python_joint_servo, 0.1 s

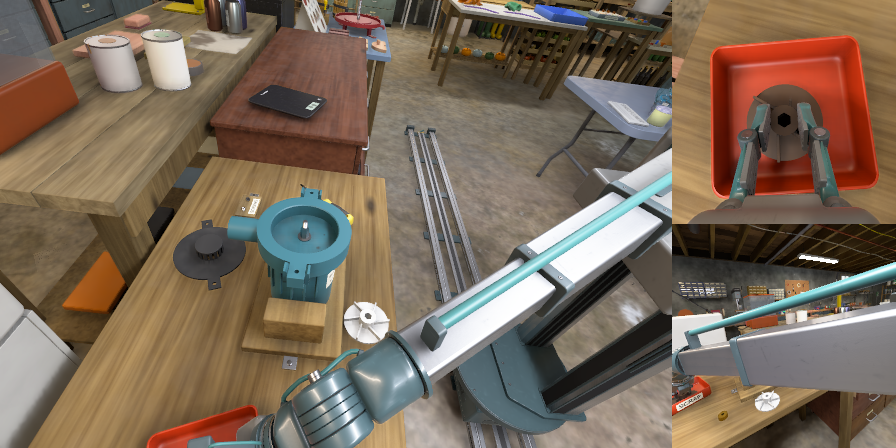R joints -33 79 189 189 -14 -41 -159, 881 490 39, 61 21 -77, 32 -95 0, 28. Torso joints 674. Base. Camera 777 561 607, -4 -73 -69, -99 -5 11
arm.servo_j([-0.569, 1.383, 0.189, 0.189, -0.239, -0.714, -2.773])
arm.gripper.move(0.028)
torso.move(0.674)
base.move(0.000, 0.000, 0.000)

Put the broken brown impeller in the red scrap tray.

arm.gripper.move(0.045)
